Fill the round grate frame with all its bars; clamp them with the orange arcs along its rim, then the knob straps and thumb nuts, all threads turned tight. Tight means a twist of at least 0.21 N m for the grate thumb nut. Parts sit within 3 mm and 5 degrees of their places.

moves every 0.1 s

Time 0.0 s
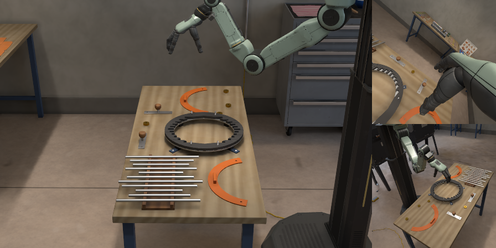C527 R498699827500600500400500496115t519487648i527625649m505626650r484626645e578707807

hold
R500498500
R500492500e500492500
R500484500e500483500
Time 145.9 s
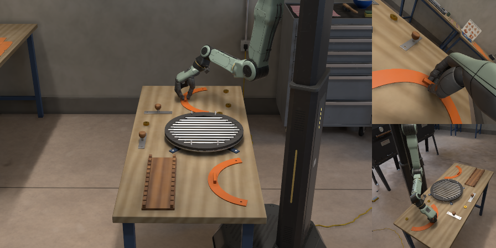C527 R498779878500600500400500502006t520541649i531566650m510566650r487550569e578717813

R499459494t503529488i497487494r500502499
R498450485
R496451474500500498500
R494461463
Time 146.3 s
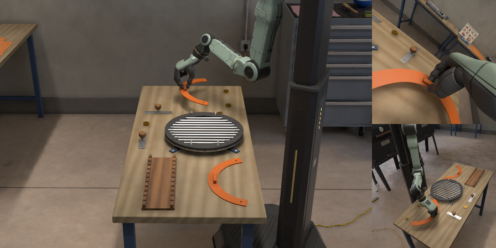C527 R497762874500600500400500502006t520540649i531566649m510566650r487552568e580718809

R493473455
R492485448499500498500
R492493446t503530488i498488496
R492497446499500498500
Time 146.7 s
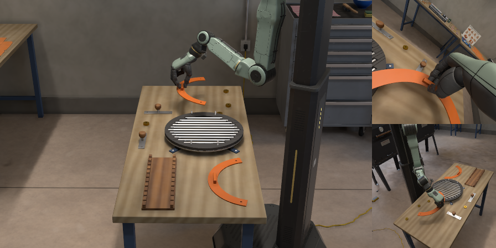C527 R493753850502600500400502502006t520540649i531566649m510566650r487552568e585718801

R492498446
R492498446499499499500
R492499445499499498500
R492499445
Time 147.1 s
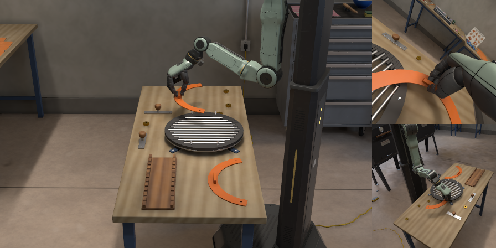C527 R490753829504600500400504502006t520540649i531565650m510566650r487552568e592718797

R491498446500500499500
R492498446499500498500
R492498446
R492499447499500499500
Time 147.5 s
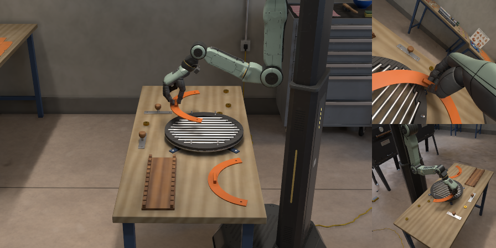C527 R486753802506600500400506502006t520540649i531565650m510566650r487552568e594718798

R492501448499500498500i497490496m497486492
R492504452
R493508458499500499500
R495512467499500499500
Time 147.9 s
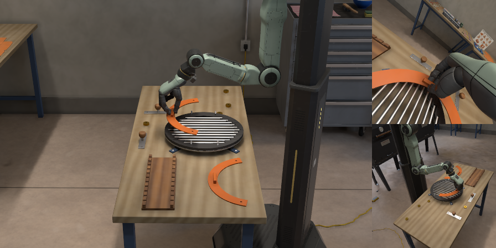C527 R482755781508600500400508503006t520540649i530566650m509566649r487552568e590718799

R497513477499500499500
R498511486
R499508494
R500504498
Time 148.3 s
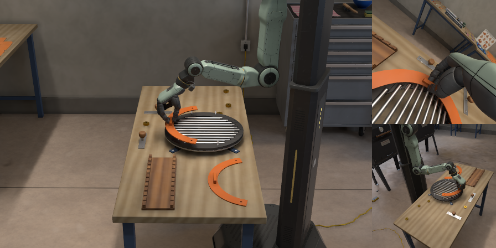C527 R481761774509600500400509503006t520540649i530566650m509566649r487552568e588718799

hold
hold
R500498501500500499500
hold
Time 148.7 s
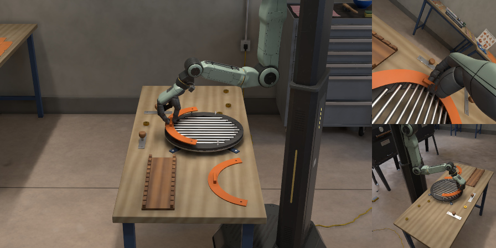C527 R481762774509600500400509502006t520540649i530566650m509566649r487552568e588718799

R500498500
hold
R500498500500500499500
hold
hold
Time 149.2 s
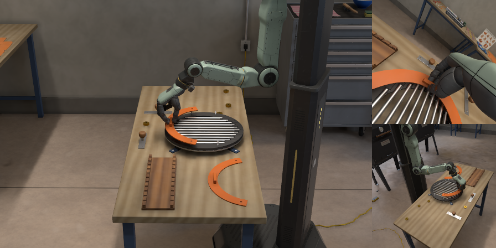C527 R481762774509600500400509502006t520540649i530566650m509566649r487552568e588718799

R500499505499500499500
R499501510497499498500
R499502512497499498500
R498501512497500499500
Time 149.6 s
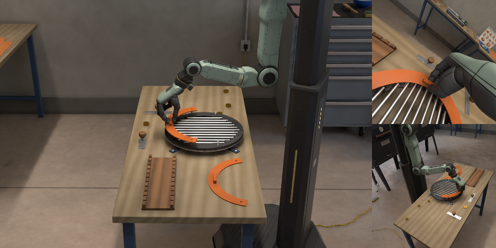C527 R481763777511599497401511501006t520540649i530566650m509566649r487552568e588718799

R499501508
R500500504500500499500
R500499501
R500499500
